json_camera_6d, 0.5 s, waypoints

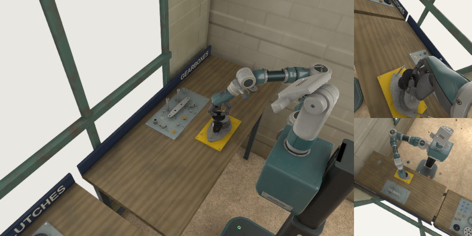R 196 -11 1313, 0 78 63, -100 2 -1, 8, tips 19 30 107, 19 62 108, 6 45 63, -10 43 56, -22 42 51. Base. Camera 1091, 0 -68 -73
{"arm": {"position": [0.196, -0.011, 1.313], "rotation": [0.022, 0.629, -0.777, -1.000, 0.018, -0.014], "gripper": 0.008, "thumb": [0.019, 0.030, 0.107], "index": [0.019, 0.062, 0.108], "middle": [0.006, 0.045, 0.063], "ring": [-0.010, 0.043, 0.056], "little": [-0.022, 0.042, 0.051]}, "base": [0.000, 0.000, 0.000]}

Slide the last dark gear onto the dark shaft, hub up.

{"arm": {"position": [0.195, 0.007, 1.334], "rotation": [0.022, 0.629, -0.777, -1.000, 0.017, -0.015], "gripper": 0.000, "thumb": [0.019, 0.039, 0.102], "index": [0.020, 0.051, 0.103], "middle": [0.006, 0.045, 0.062], "ring": [-0.010, 0.044, 0.056], "little": [-0.021, 0.042, 0.051]}, "base": [0.000, 0.000, 0.000]}
